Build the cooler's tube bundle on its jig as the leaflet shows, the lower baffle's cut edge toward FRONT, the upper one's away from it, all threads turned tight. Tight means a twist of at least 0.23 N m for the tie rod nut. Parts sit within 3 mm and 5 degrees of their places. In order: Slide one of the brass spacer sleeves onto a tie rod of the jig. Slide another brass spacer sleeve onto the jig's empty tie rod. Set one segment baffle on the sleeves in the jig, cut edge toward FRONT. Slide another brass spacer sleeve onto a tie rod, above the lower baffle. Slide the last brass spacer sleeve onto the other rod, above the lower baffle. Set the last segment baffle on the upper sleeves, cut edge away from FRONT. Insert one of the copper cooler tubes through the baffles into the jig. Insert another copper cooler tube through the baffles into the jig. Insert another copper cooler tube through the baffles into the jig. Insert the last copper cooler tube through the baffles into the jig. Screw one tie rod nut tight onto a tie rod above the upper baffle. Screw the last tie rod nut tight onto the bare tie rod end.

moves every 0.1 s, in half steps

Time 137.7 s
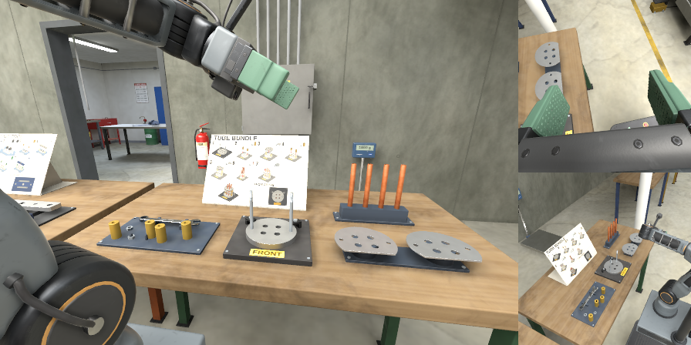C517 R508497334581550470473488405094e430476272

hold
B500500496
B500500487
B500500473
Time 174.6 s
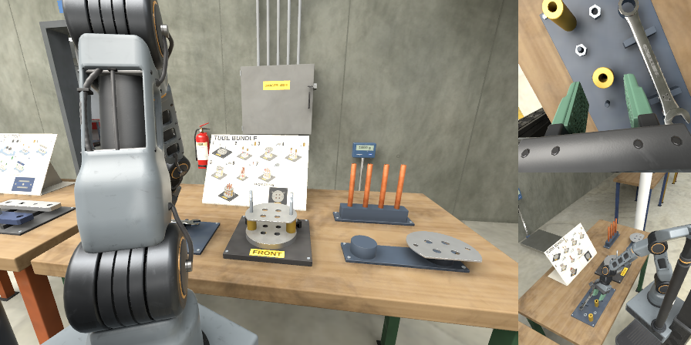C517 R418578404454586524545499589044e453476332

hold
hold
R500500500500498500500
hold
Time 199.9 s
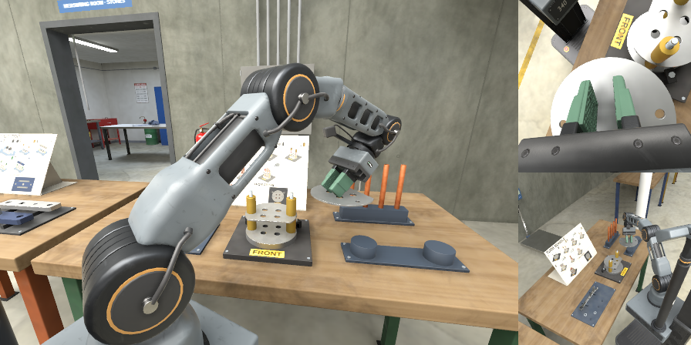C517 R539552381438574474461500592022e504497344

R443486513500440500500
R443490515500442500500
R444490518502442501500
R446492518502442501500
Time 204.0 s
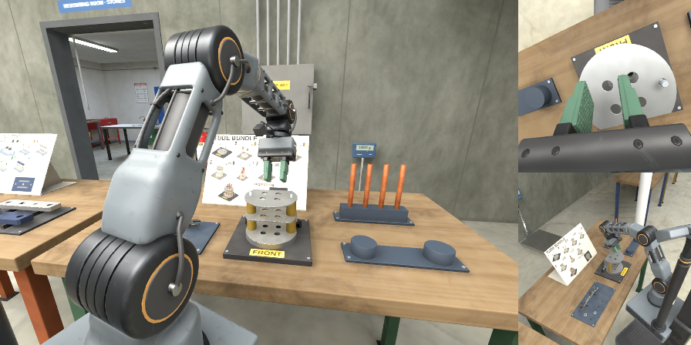C517 R509549395489588454409510540032e476484346

R541480523531564474500
R541482523530566478500
R543484524529568482500
R543486524528570484500
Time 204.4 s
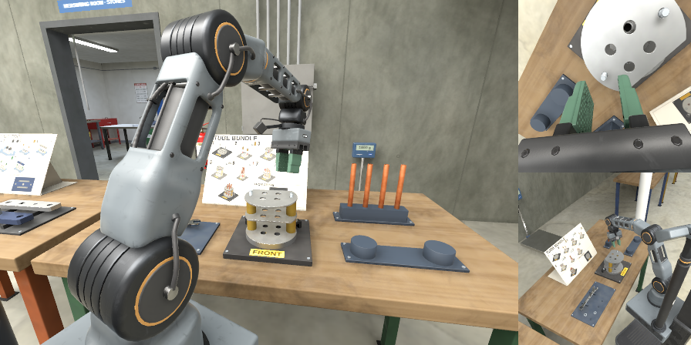C517 R517545400489597480440509579032e478481340

R545488523527570488500
R545490523526570490500
R547492525525572493500
R547492525525572495500
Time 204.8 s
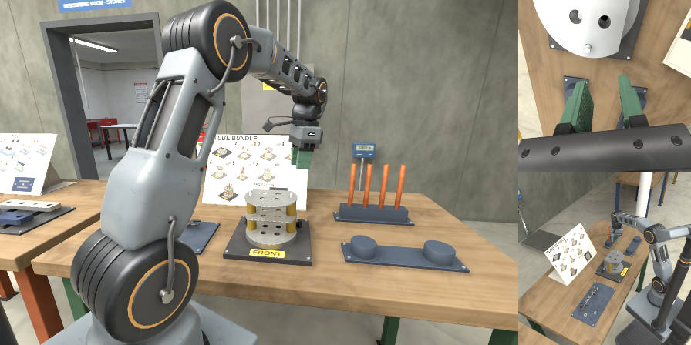C517 R527543405492600504489495599032e480481337

R547494523523572499500
R547494523525572502500
R549494524526572504500
R549494524527572508500
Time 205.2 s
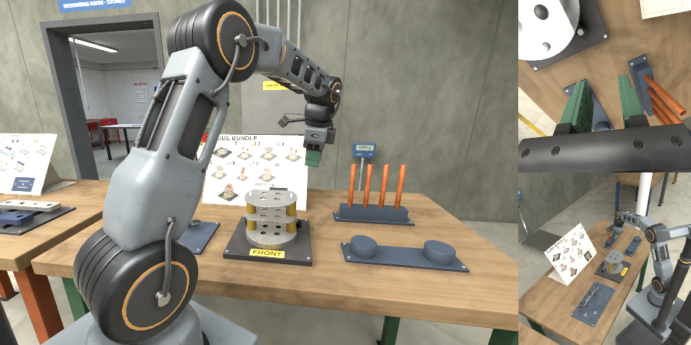C517 R538541410499597525541478589032e482481336

R549496524526570510500
R549496524525570512500
R549498524527570515500
R550498522529570515500
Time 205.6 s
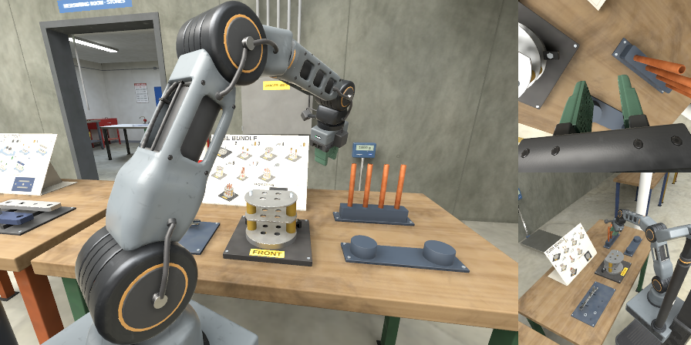C517 R548541415508591541580470551032e485482336

R552498523530568518500
R549498524531568520500
R549500524531566522500
R552502523532564525500
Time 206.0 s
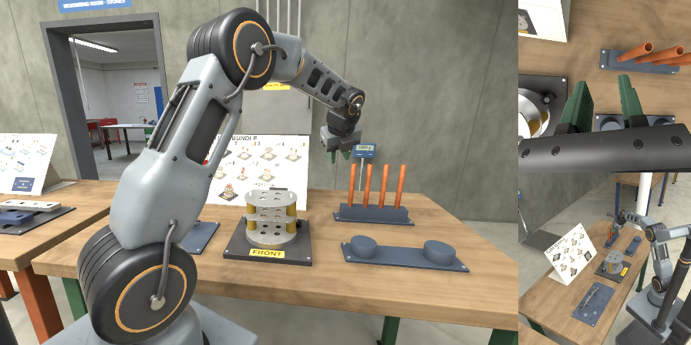C517 R559540420519582554597478499032e488484336

R555504526532560525500
R559506527531556522500
R553510525523540514500
R541512522515522507500
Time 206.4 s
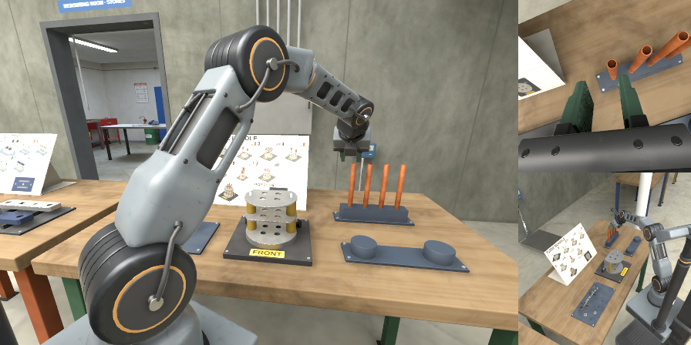C517 R571542425530573561591497459032e493488340

R521508513
R507504504
hold
hold
